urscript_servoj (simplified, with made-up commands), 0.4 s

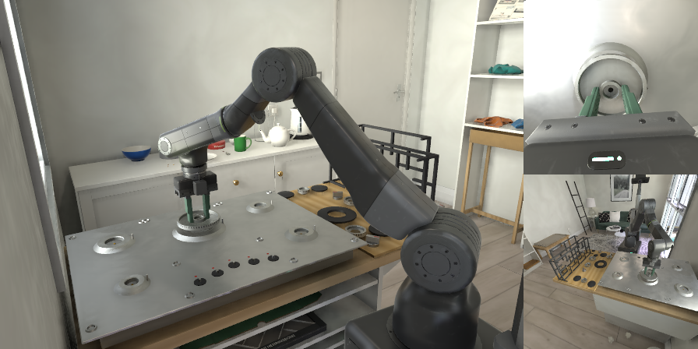R joints -34 52 57 0 70 28, 624 300 89, 0 1 -100, 10 -100 -1, 37. Torso joints 459. Base. Camera -372 528 519, 88 -38 -30, -40 -91 -4
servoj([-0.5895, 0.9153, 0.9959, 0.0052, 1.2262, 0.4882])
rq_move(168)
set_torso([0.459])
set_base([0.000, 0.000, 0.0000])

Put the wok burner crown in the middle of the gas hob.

servoj([-0.5908, 0.9364, 1.0023, 0.0012, 1.2080, 0.4995])
rq_move(198)
